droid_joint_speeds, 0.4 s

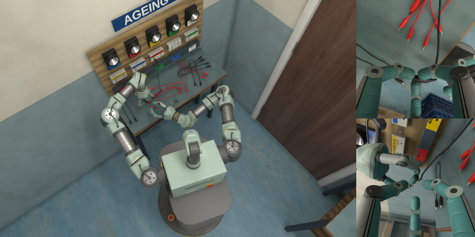R joints 86 22 -117 124 -9 -76 -31, 518 86 935, 73 69 0, -17 18 -97, 31, tips 0 -24 147, 20 11 147, -20 11 147. L joints 109 22 -108 77 -102 101 -80, 578 132 928, 0 0 -100, -17 -98 0, 11, tips 0 13 131, 11 -4 131, -13 -7 132. Torso joints 260. Base. Camera -287 135 2298, 44 -11 -89, -31 -95 -3

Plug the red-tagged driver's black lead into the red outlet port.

[-0.05, -0.14, 0.12, -0.27, 0.09, 0.07, 0.08, 0.78, 0.000, 0.000, 0.000, 0.000, 0.000, 0.000, 0.000, 0.000, 0.000, 0.00, 0.00, 0.00, 0.00, 0.00, 0.00, 0.00, 1.00, 0.000, 0.000, 0.000, 0.000, 0.000, 0.000, 0.000, 0.000, 0.000, 0.000, 0.000, 0.000, 0.000]
